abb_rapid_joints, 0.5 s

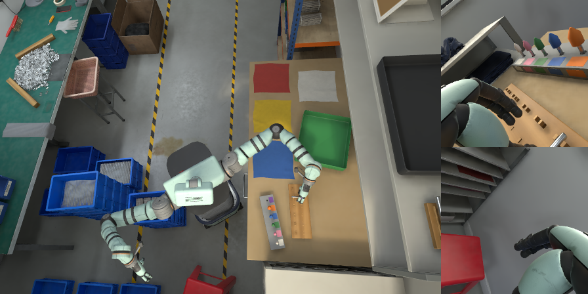R joints 143 136 -83 127 138 -108 58, 378 -423 198, 0 0 -100, 100 0 0, 81, tips 13 -10 103, 18 89 104, 3 90 105. L joints -49 92 66 95 -57 74 106, 442 467 74, 4 -24 -97, -74 64 -19, 35, tips 12 -15 104, 18 -63 105, 3 -63 106. Torso joints 93. Base. Camera 565 115 1592, -38 7 -92, 47 87 -13
T_ROB_R: MoveAbsJ [143.0,136.1,-82.6,127.3,137.6,-108.3,57.9], vmax, fine, tool0;
T_ROB_R: g_MoveTo 80.6;
T_ROB_R: Set_thumb [12.6,-10.3,103.3];
T_ROB_R: Set_index [17.8,89.0,104.3];
T_ROB_R: Set_middle [3.4,89.6,105.3];
T_ROB_L: MoveAbsJ [-49.2,92.0,66.4,95.4,-57.3,73.6,106.3], vmax, fine, tool0;
T_ROB_L: g_MoveTo 35.2;
T_ROB_L: Set_thumb [12.3,-15.4,104.4];
T_ROB_L: Set_index [17.5,-63.1,105.0];
T_ROB_L: Set_middle [3.3,-63.2,105.5];
Set_torso [93.0];
Set_base [0.0,0.0,0.0];

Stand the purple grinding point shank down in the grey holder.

T_ROB_R: MoveAbsJ [143.0,136.2,-82.7,127.4,137.4,-108.2,57.8], vmax, fine, tool0;
T_ROB_L: MoveAbsJ [-47.7,96.5,59.7,89.2,-59.0,74.6,115.3], vmax, fine, tool0;
T_ROB_L: g_MoveTo 35.7;
T_ROB_L: Set_thumb [12.5,-15.4,104.5];
T_ROB_L: Set_index [17.5,-63.2,105.0];
T_ROB_L: Set_middle [3.3,-63.3,105.5];
Set_base [-0.1,0.0,0.0];
